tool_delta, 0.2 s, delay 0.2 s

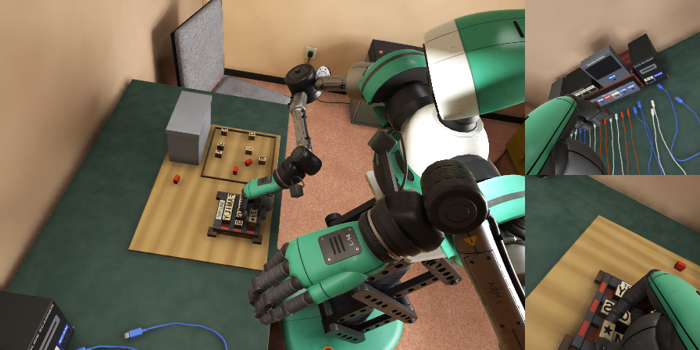R 76 838 594, -3 97 -26, -99 0 11, 8, tips 15 31 124, 15 61 125, 6 45 62, -10 43 56, -22 42 51. L 106 452 221, 0 100 0, 98 0 19, 96, tips 15 12 123, 21 -106 124, 4 -106 125, -13 -107 122, -28 -104 102. Base. Camera 902, 9 74 67, 99 -12 0

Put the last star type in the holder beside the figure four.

R496500509500499503492t501512497i502489497m500499501r500500500l500500500 L500500500 B500500500
